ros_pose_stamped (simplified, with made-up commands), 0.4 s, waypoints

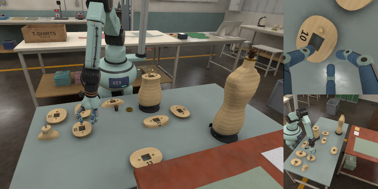R 401 -224 63, 0 -13 -99, -5 99 -13, 41, tips 0 -43 146, 18 10 146, -18 11 146. Base. Camera 1165 -206 635, -82 28 -49, 31 95 3
pose: {position: {x: 0.4010, y: -0.2236, z: 0.0627}, orientation: {x: 0.023, y: -0.998, z: 0.064, w: 0.002}}
gripper: {position: 0.0409}
thumb: {thumb_x: 0.0000, thumb_y: -0.0434, thumb_z: 0.1462}
index: {index_x: 0.0181, index_y: 0.0102, index_z: 0.1465}
middle: {middle_x: -0.0183, middle_y: 0.0108, middle_z: 0.1460}
base: {forward: 0.0000, left: 0.0000, turn_left: 0.000}

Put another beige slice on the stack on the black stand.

pose: {position: {x: 0.4013, y: -0.2242, z: 0.0176}, orientation: {x: 0.028, y: -0.997, z: 0.065, w: 0.001}}
gripper: {position: 0.0415}
thumb: {thumb_x: 0.0000, thumb_y: -0.0436, thumb_z: 0.1462}
index: {index_x: 0.0178, index_y: 0.0105, index_z: 0.1459}
middle: {middle_x: -0.0186, middle_y: 0.0103, middle_z: 0.1454}
base: {forward: 0.0001, left: -0.0002, turn_left: 0.000}
